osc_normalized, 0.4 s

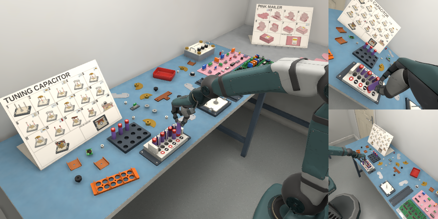R 516 -115 157, 0 0 -100, 96 -28 0, 5, tips 16 32 124, 16 61 125, 7 44 68. Base. Camera 183 582 797, 40 -69 -60, -85 -52 3

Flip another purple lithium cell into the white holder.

[0.044, -0.010, 0.005, 0.000, 0.000, 0.000, 1.00, 0.000, 0.000, 0.000, 0.000, 0.000, 0.000, 0.000, 0.001, -0.014, 0.000, 0.000, 0.000]
